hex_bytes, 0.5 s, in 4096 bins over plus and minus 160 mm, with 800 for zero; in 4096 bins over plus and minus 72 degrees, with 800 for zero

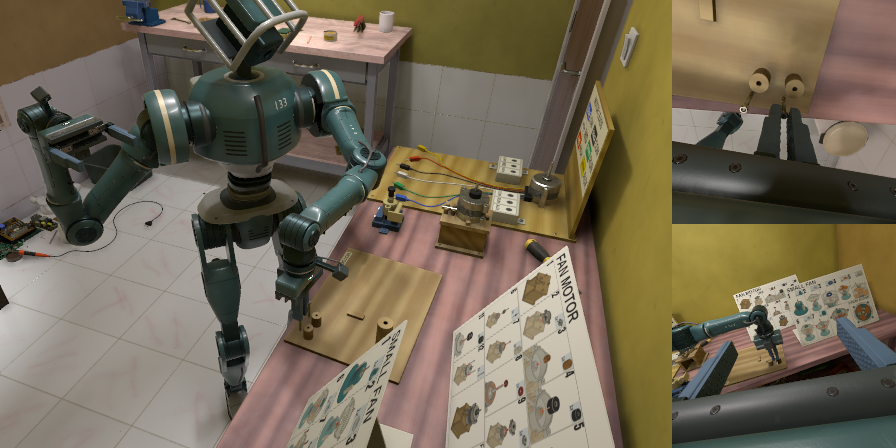R -427 424 826, 84 7 -53, -53 2 -85, 110. L -56 739 727, -1 100 0, -46 0 -89, 8. Base. Camera 804, 2 57 82, 100 -3 0

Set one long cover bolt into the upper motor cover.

8008008008008008000008577615127FF80175DEBD800800800
